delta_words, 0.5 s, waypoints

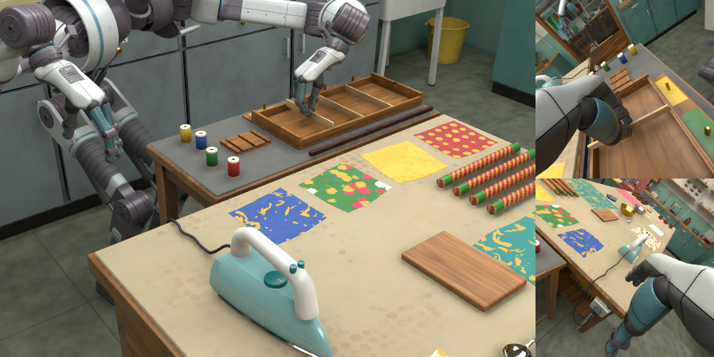R -356 620 1189, 0 100 0, 80 0 -60, 119, tips 21 -14 152, 30 130 154, 6 130 155. L 112 757 1656, -3 100 -2, 77 3 64, 0, tips 21 -47 153, 30 -66 155, 6 -68 154. Base. Camera 808, 0 51 86, 100 0 0

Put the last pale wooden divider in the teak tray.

R right 0 L down 4t503476490i499516493m500507497
